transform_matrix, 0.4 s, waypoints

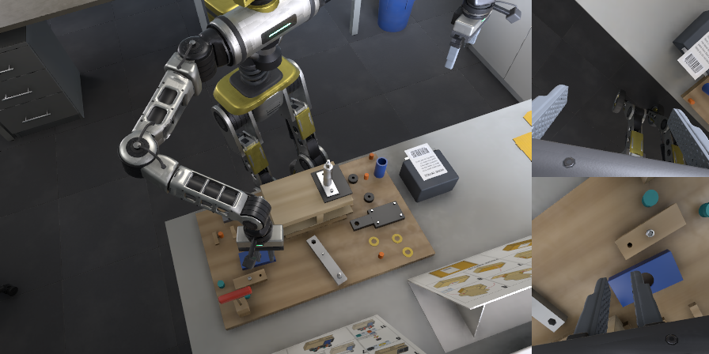R 459 -370 98, 8 -6 -99, -64 -77 0, 24. L 431 363 310, 1 0 -100, 17 -99 0, 110. Base. Camera 833 -533 1109, -47 27 -84, 62 78 -10
right matrix: 0.768 -0.636 0.082 0.459 -0.633 -0.772 -0.063 -0.370 0.103 -0.004 -0.995 0.098; gripper: 0.024
left matrix: 0.985 0.170 0.009 0.431 0.170 -0.985 -0.001 0.363 0.009 0.002 -1.000 0.310; gripper: 0.110
base: 0.000 0.000 0.000

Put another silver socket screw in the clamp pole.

right matrix: 0.240 -0.970 0.027 0.460 -0.965 -0.241 -0.105 -0.420 0.109 -0.001 -0.994 0.072
left matrix: 0.985 0.170 0.008 0.431 0.170 -0.985 -0.001 0.363 0.008 0.002 -1.000 0.310
